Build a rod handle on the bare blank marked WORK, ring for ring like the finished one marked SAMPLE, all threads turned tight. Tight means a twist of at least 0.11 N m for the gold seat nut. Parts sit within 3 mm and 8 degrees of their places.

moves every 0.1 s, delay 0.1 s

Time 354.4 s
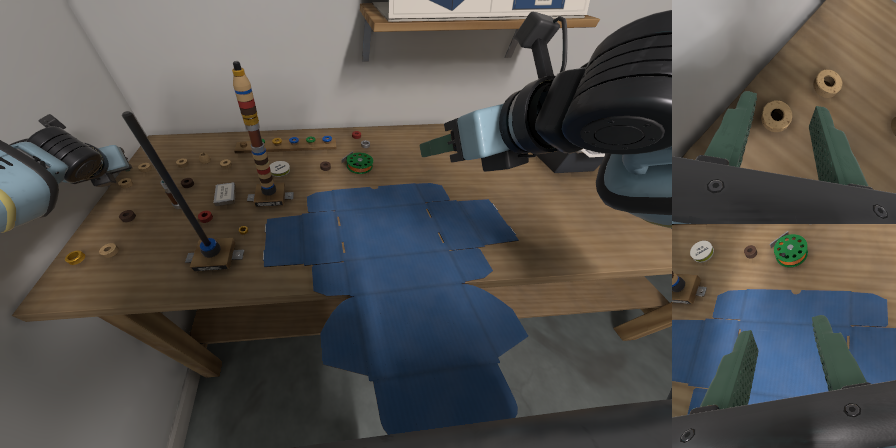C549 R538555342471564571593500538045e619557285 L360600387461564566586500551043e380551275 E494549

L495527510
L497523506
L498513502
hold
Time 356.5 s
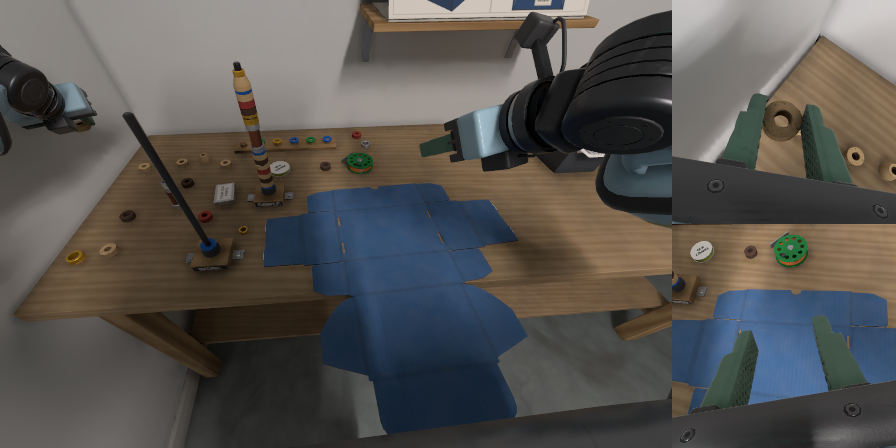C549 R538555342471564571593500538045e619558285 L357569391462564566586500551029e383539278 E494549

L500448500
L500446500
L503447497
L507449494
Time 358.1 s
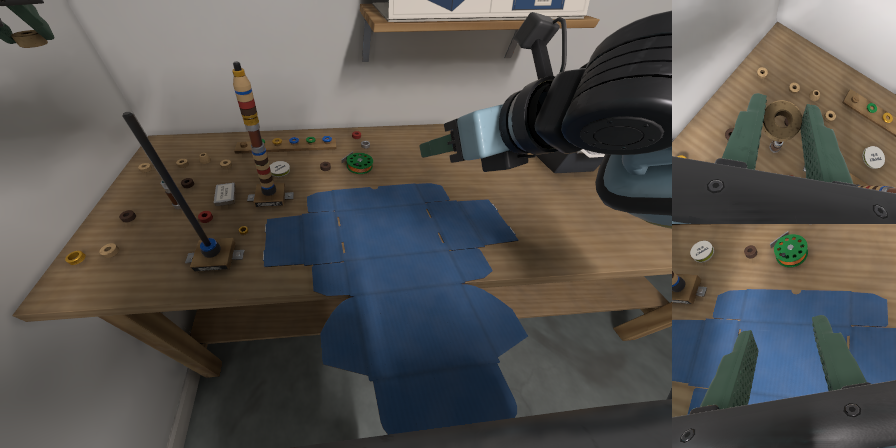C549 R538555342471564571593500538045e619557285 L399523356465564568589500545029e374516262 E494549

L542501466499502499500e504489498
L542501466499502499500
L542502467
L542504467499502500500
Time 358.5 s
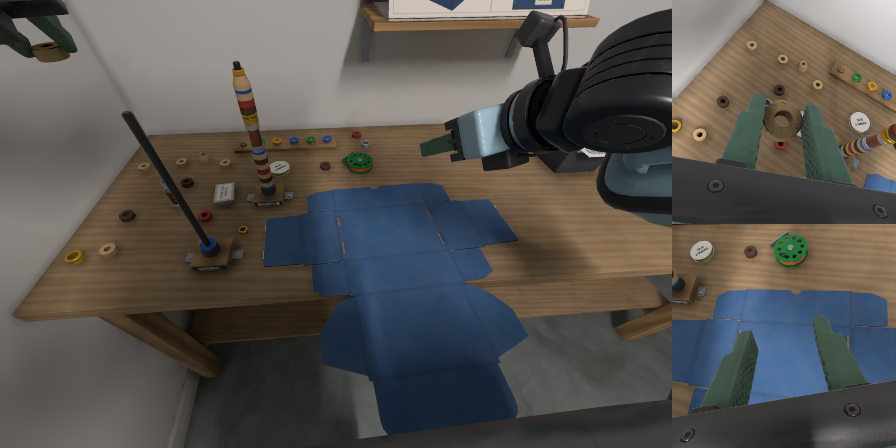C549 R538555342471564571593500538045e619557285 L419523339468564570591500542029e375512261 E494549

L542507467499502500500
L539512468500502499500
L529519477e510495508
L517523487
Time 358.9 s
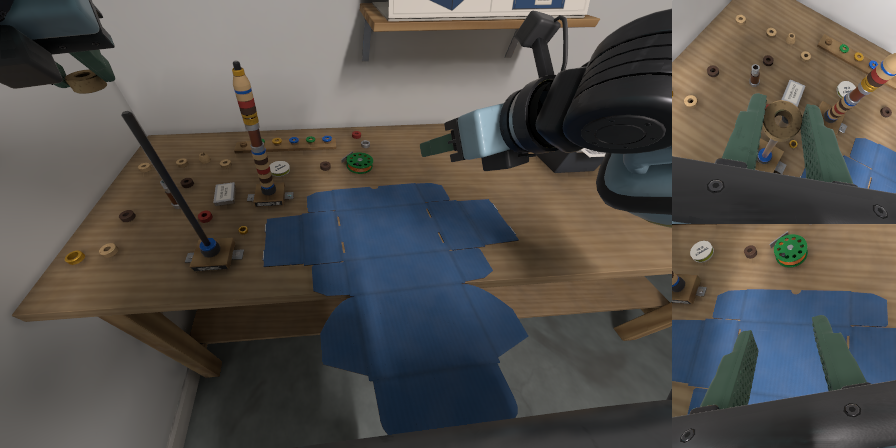C549 R538555342471564571593500538045e618557285 L435526325469563571592500540029e379508264 E494549

L508516494
hold
L500501500
hold
hold
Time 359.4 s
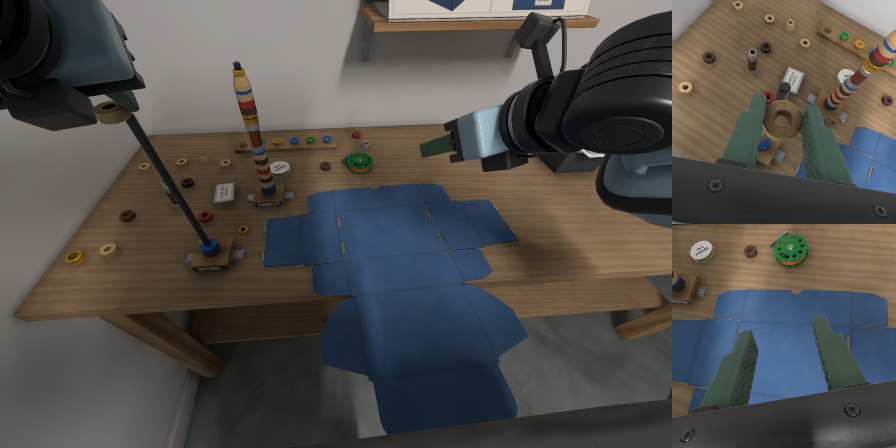C549 R538555342471564571593500538045e619557285 L438532323470564571592500540029e381508266 E494549

hold
hold
L500500501
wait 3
L496501508
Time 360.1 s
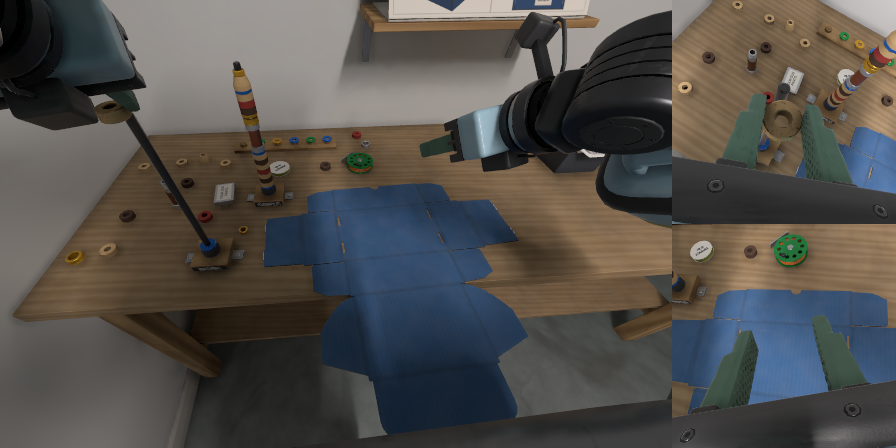C549 R538555342471564571593500538045e619557285 L438532323470564570592500540029e381508266 E494549

L493502517
L491503521
L491503520
L494506512
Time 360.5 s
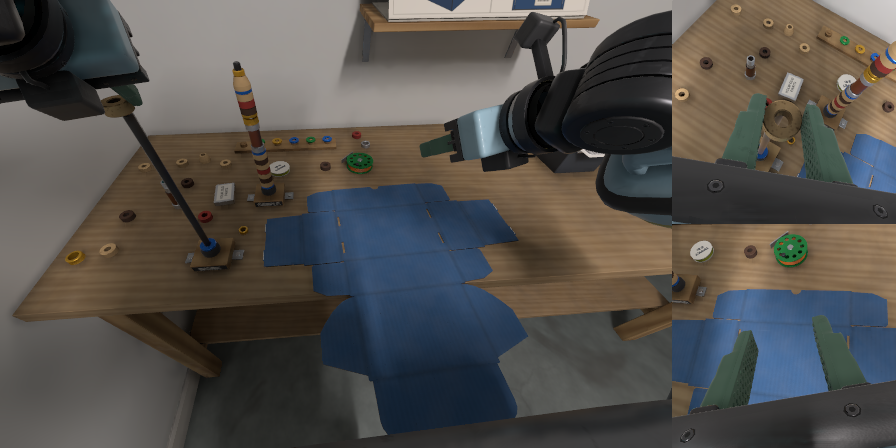C549 R538555342471564571593500538045e619557285 L436533329470564570592500540029e380510267 E494549

L498511503
L500520500
L501529500
L500538500e496514503
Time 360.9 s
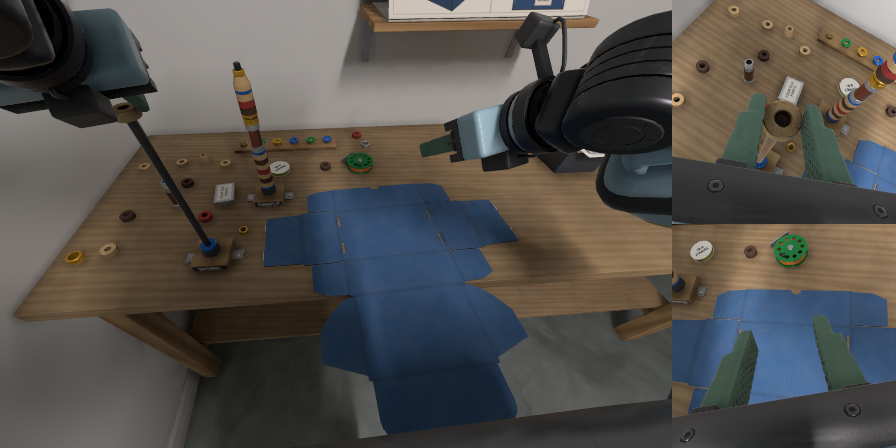C549 R538555342471564571593500538045e619557285 L434538332470564570592500540029e379514268 E494549

L500545500500501500500e497518504
L500548500e495521504
L500549500e498523506
L500549500e499521506
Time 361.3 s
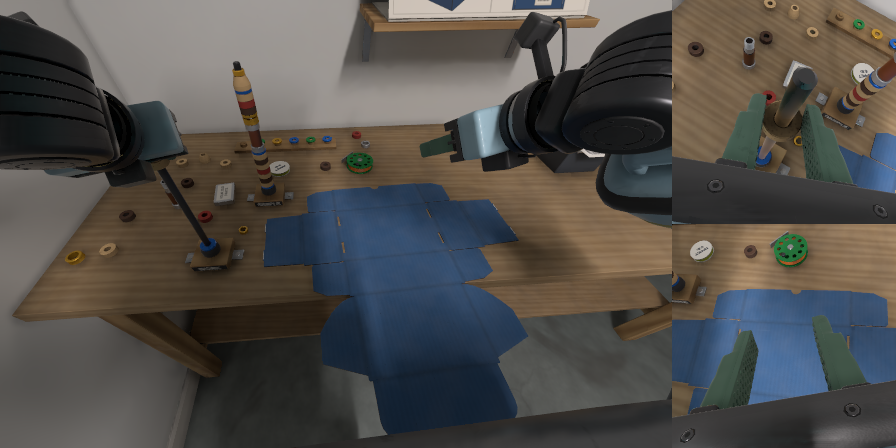C549 R538555342471564571593500538045e619557285 L434556332470564571592500539029e378521269 E494549

L501549500e500524507
L501548499e501525508
L500548499e502525506
L500548500e503524506
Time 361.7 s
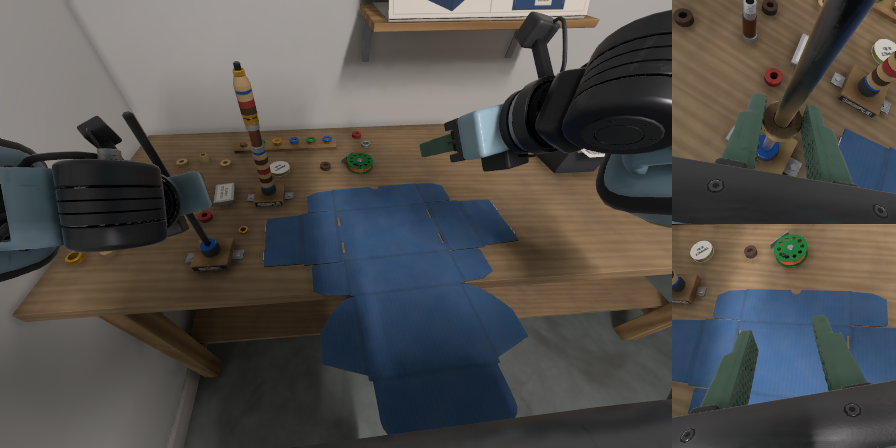C549 R538555342471564571593500538045e619557285 L434578332470564571592500539029e378532272 E494549

L500546500
L500537500
L500528499500500500514
L500514499
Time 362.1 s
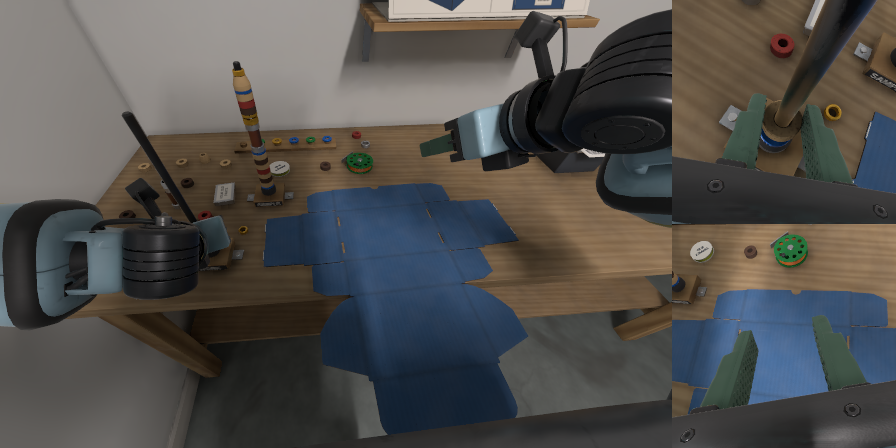C549 R538555342471564571593500538045e619557285 L434597332470564571592500539029e379542275 E494549

L500504500
hold
L500500500
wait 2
L506497487
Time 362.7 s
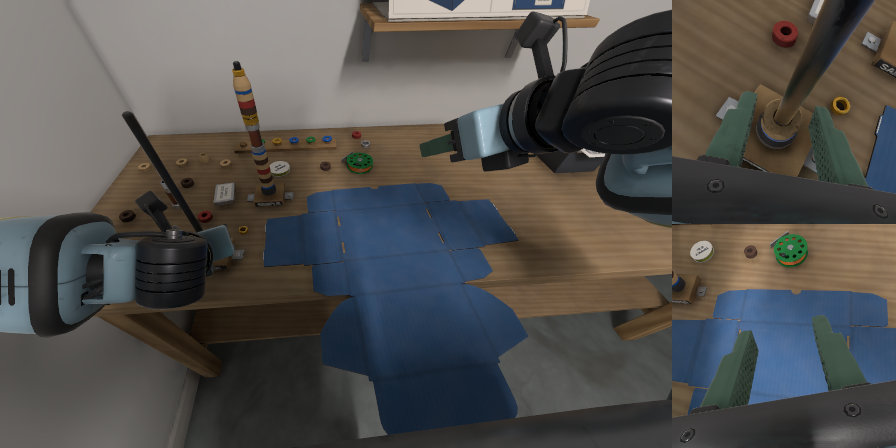C549 R538555342471564571593500538045e619557285 L434601332470564571592500539043e379544275 E494549

L513493476
L522485482499498500500
L527478499498496499500e526488521
L529474518497494499500
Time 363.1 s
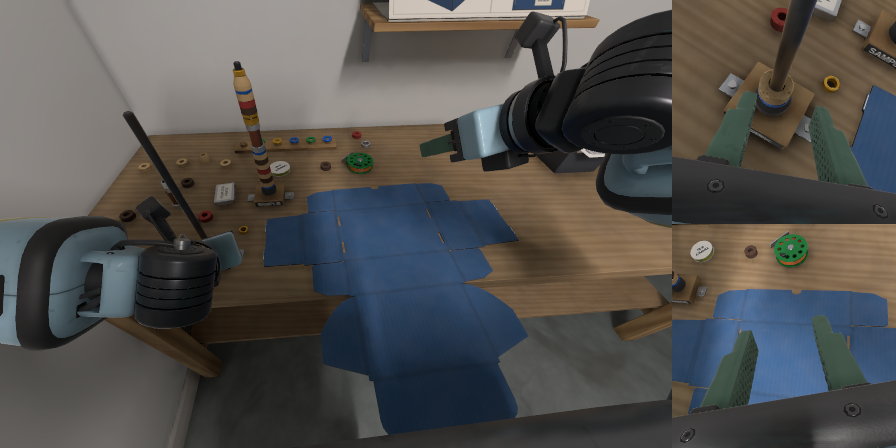C549 R538555342471564571593500538045e619557285 L441596326469565569591500541043e383543278 E494549

L526472530496493499500
L519469535496491498500
L512466535496490497500
L503463533496489496500
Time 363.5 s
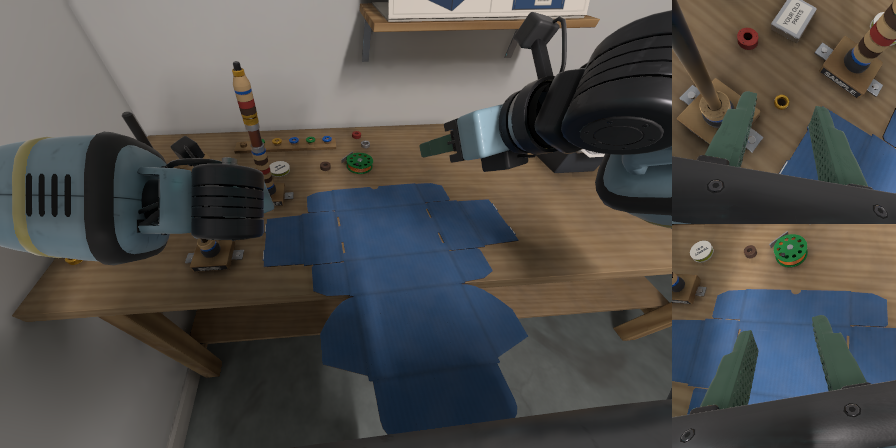C549 R538555342471564571593500538045e619557285 L451583338463569561586500552043e396537287 E494549

L495462531495487496500
L488461528495486496500e515478503
L484461526495486496500e514470500
L480461524495486495500e513472499
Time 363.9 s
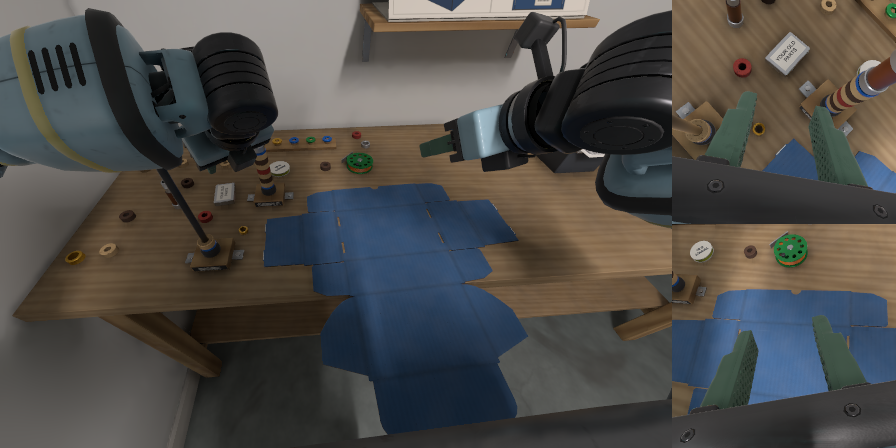C549 R538555342471564571593500538045e619557285 L448567351456576547574500568043e404529289 E494549

L478462523496485494500
L473465522496484494500
L467472519496485494500
L459486511496485494500
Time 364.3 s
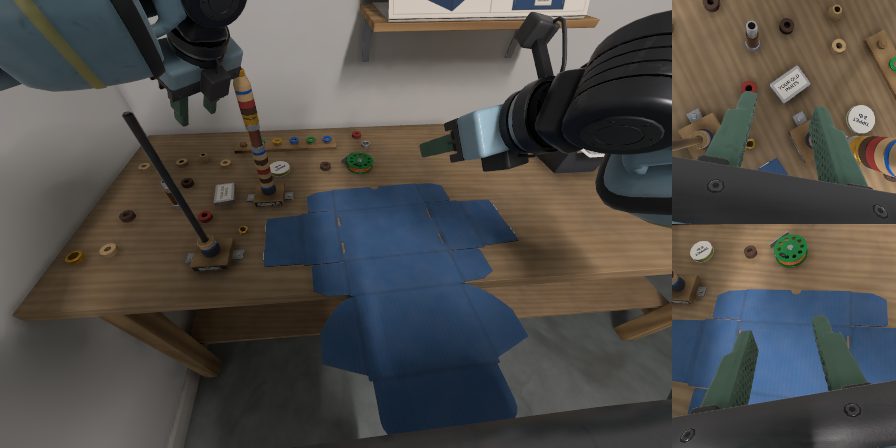C549 R538555342471564571593500538045e619557285 L438551361454583531556500583043e410519290 E494549

L454501503497487495500
L454516495498490496500
L458525489499493497500e465513488
L464527487500495498500e466513487
